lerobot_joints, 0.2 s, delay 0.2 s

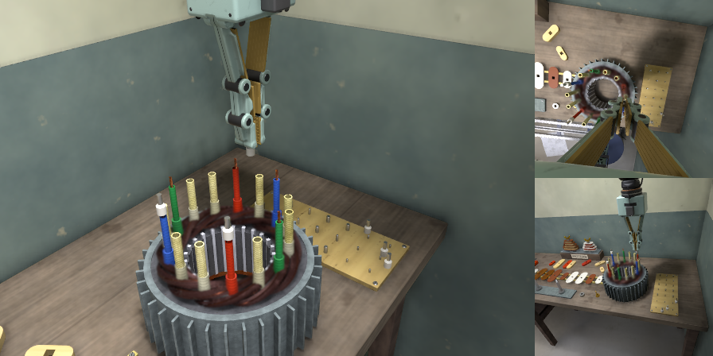R joints 8 38 90 -1 52 -7, 852 -123 281, -1 -1 -100, 0 -100 1, 5. Torso joints 166. Camera 467 335 565, 52 -67 -52, -79 -61 -1
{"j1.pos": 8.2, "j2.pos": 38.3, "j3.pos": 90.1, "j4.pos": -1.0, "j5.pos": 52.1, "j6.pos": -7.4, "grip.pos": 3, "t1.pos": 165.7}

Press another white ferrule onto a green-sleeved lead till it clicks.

{"j1.pos": 2.9, "j2.pos": 41.3, "j3.pos": 82.8, "j4.pos": -0.1, "j5.pos": 56.1, "j6.pos": -2.6, "grip.pos": 0, "t1.pos": 165.6}
